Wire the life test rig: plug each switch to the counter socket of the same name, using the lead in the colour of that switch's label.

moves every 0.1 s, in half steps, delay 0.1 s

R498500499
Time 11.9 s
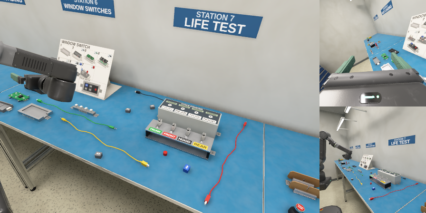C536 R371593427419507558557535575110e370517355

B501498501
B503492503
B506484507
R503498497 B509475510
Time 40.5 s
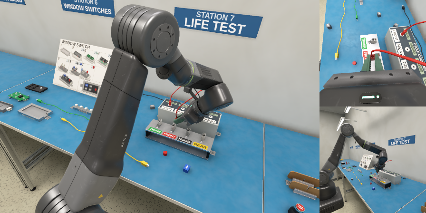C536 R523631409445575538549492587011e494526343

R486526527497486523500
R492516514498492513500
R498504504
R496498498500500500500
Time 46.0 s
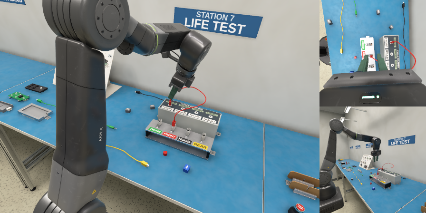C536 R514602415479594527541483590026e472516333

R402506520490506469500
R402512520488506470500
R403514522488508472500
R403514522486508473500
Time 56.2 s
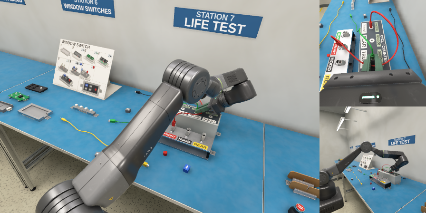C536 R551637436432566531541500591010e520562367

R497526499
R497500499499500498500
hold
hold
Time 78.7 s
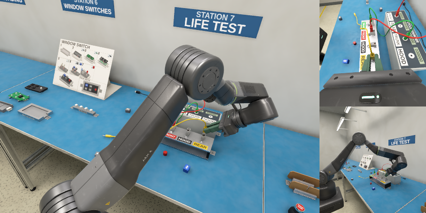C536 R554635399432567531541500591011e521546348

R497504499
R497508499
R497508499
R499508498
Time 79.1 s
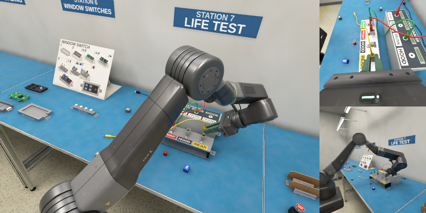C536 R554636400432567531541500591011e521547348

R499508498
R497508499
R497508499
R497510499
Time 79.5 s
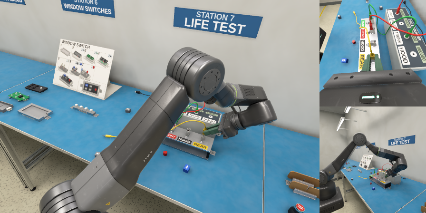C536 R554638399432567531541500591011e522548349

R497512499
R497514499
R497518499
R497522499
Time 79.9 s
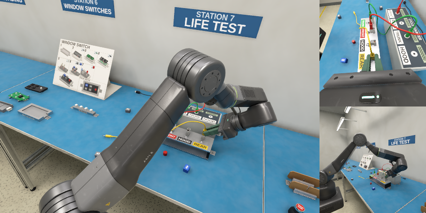C536 R554639399432566531541500591011e522548349

R497524499
R498494501499500498500
hold
hold
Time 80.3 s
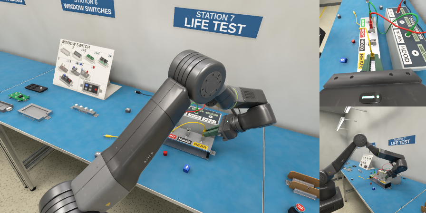C536 R554640399431566531541500591011e523549349

hold
hold
hold
R497490499
R497488499
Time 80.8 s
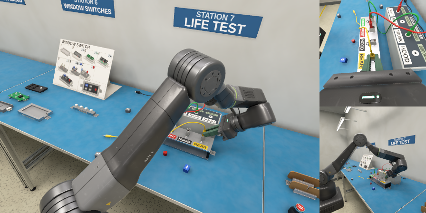C536 R554640399432567530541500591011e522549349

R497488499500500500500
hold
hold
hold
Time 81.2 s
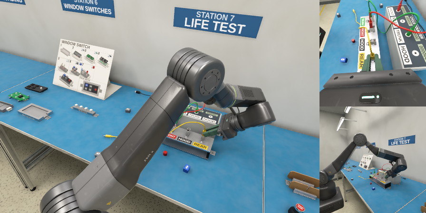C536 R554640399433568530541500591011e522548349

hold
R497494499
R497500499
R497506499
R497510499
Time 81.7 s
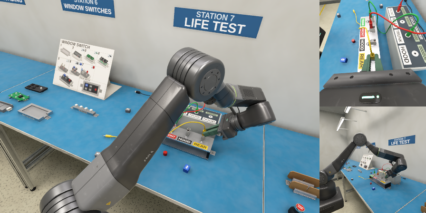C536 R554639399433567530541500591011e522548349

R497516499
R497520499
R497524499
R497526499
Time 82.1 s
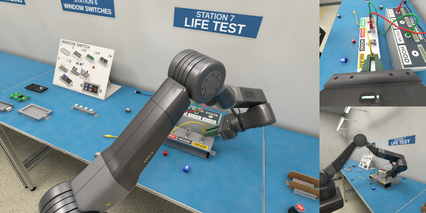C536 R554640399431566531541499591011e523549349

R496530500
R497536502
R497540502
R496540500
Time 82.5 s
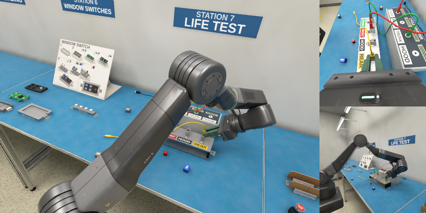C536 R554641399431565531541499591012e524550349

R496538500497502495500
R499502503500500500500
R498502501498500497500
hold
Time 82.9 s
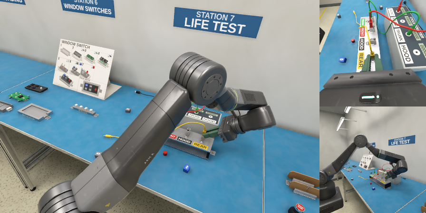C536 R554641399430564531541499591011e524551349

hold
R498502501500502500500
hold
R497498499500500500500
hold
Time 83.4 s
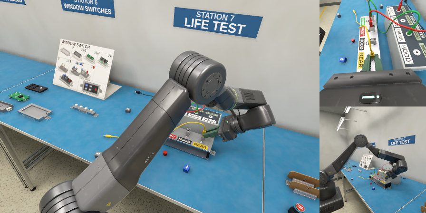C536 R554641399431566531541500591011e523550350

hold
hold
R497498499502500499515
hold
hold
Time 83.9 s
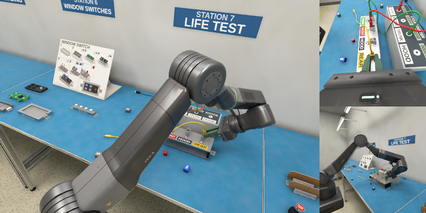C536 R554641399432566530540500592011e523550349

hold
hold
R504484495499502498500
R513456490
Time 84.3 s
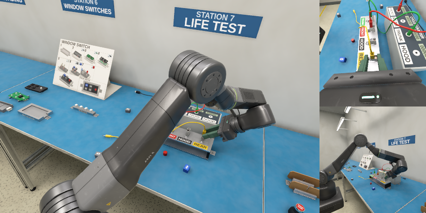C536 R554641400432566531540499591026e523549349

R508426490
R494410494500496500500
R474404499500492500500
R458406504498492501500
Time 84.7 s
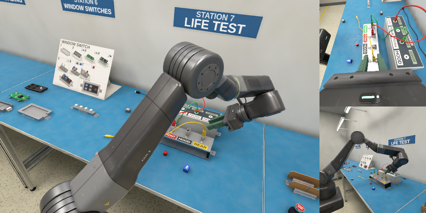C536 R555624398432567530539499592026e519544346

R441418508498494501500
R422438510501494502500
R407460512501494502500
R401478514500494500500
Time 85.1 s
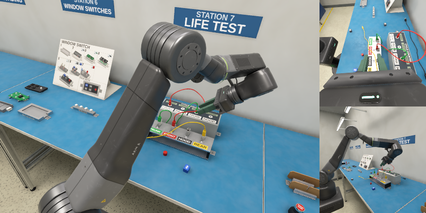C536 R541609400430566526535500594026e508534343

R399492515500492500500
R396504514501492502500
R398512513501494502500
R398514513500494500500
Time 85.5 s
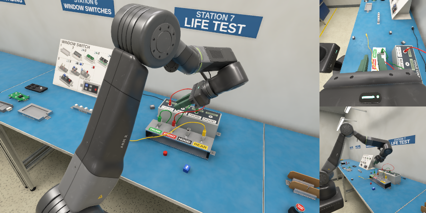C536 R518608404428566522530500596026e494526342

R398514513500494500500
R399514515500494500500
R401516514500494500500
R400518512500494500500
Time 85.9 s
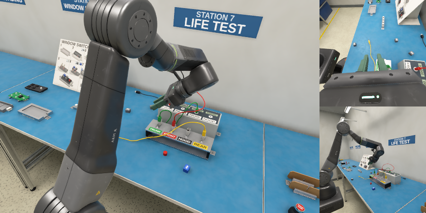C536 R496612407427566519525500597026e483521341

R402524513500492500500
R405532513501492502500
R411544512501494502500
R417554510500494500500
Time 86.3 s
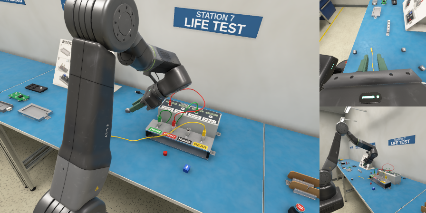C536 R474618410426566515520500598026e475520343

R424564509500494500500
R430572508500494500500
R439580507500494500500
R448584506500494500500
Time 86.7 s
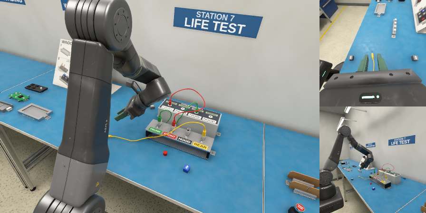C536 R458633413425566511515500599026e471523351

R458582504501494502500
R464572503501496502500
R477548500500498500500
R492518498
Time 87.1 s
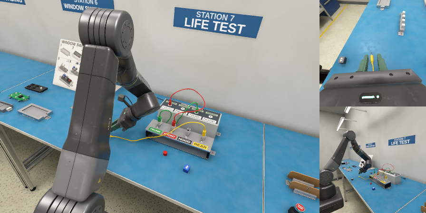C536 R449651414424565508511501599026e471531365

R499502498
hold
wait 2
R501498497
R503498498
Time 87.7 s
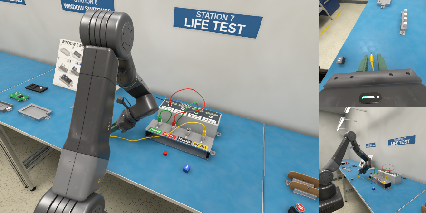C536 R448652414425565508511501599026e471532367

hold
hold
R498502497
R493516492501498502500
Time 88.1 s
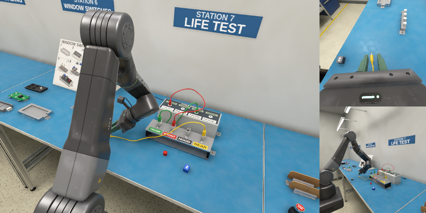C536 R449652414425565508511501599026e471532367

R488530491
R487534494501498502500
R488530496
R493520497
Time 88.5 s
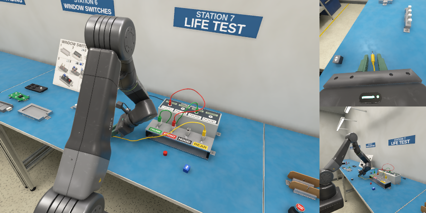C536 R446658413424564507509500600026e472536371

R499510498
R502504499
hold
hold
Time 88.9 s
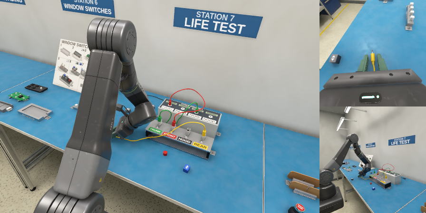C536 R446661413424564507509500600026e472538373

R499498498500500500474
hold
hold
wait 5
R505466497499502491500
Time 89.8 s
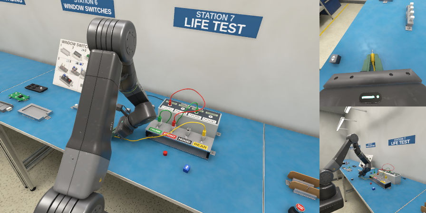C536 R446661413424564507509500600010e472538373

R512430497499504482500
R522410494498506473500
R534406494496506467500
R546404491494506464500
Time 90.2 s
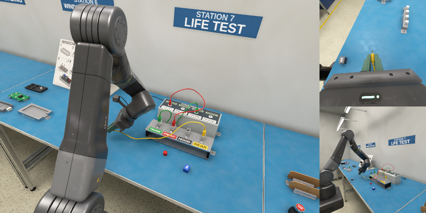C536 R449648413432573509512500599010e466527360

R553406491494508464500
R560410491494508464500
R566414493493508462500
R573422497492508463500
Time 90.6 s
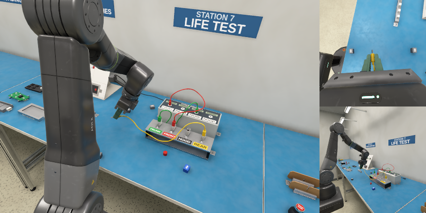C536 R460627411455589508518500598010e460516338

R581430502492508463500
R589444511492506463500
R594456520492506463500
R600474530490508464500
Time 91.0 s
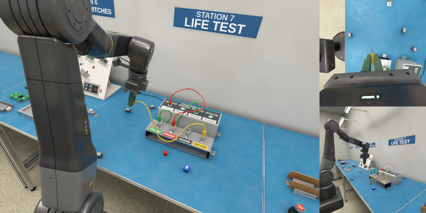C536 R478612412482598505524500597010e458514331

R602488536490508464500
R600502542490508464500
R600512545489508462500
R597518548487506463500
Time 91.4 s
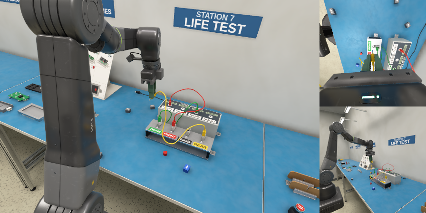C536 R500608419509600498530500595010e461517341

R595522552488506465500
R590528555488508465500
R585534558485508464500
R574548560485506464500
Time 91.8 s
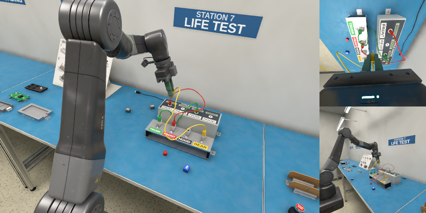C536 R521612431534593487536500593010e466526359

R559562555486506466500
R537574538488504472500
R518576517489504478500
R505548504494502487500
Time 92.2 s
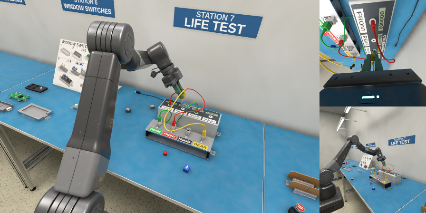C536 R534624443555580476541500591010e470542378

R502518499
hold
hold
R499500498
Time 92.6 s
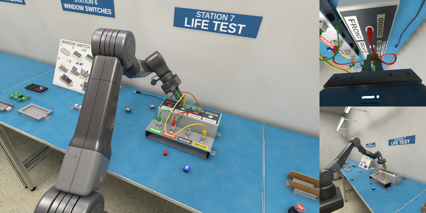C536 R534630443559576473542500591010e470546382

hold
hold
hold
hold
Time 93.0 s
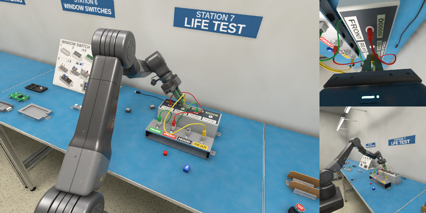C536 R534630443559576473542500591010e470546382

hold
hold
hold
R501500497
R501504497
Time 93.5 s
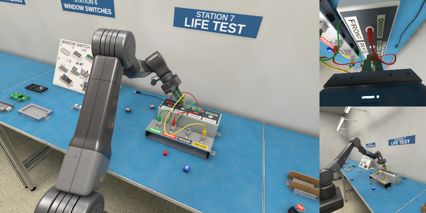C536 R534630443559576473542500591010e470546382

R501508497
R499510498
R499510498
R499510498
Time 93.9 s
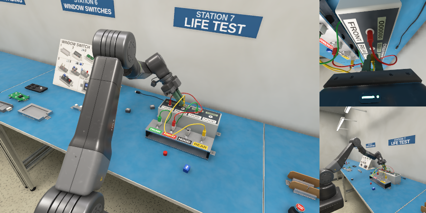C536 R534632443559576473542500591010e471547382

R501508497
R501508497
R499510498
R499510498
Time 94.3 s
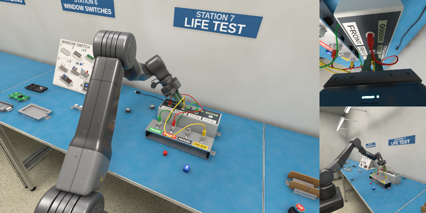C536 R534634443559576473541500591010e471547383

R499512498
R499514498
R499516498
R501518497
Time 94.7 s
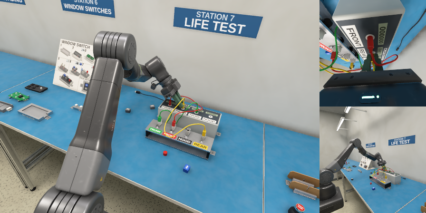C536 R534636443559576473542500591010e471548384

R501522497
R501524497
R501526497
R499526498
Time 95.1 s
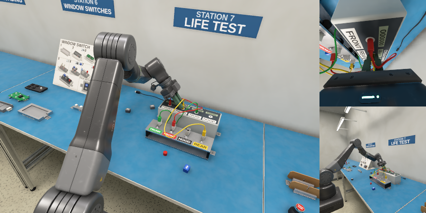C536 R534637443560575473542499591010e471549385

R500500500500500500500
R501500497500500504500
hold
hold
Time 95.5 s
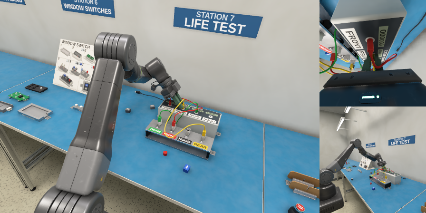C536 R535637443559576473542500591011e471549385

R499500498
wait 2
R499498498501500502500
R499496498
hold
R499494498
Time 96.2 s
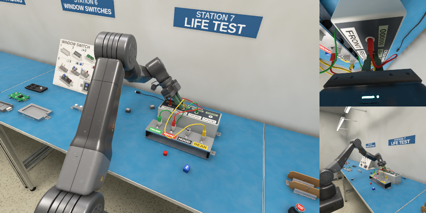C536 R535637443559576473542500591011e471549384

hold
hold
R499498498
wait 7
R499498498500500500515
hold
hold
hold
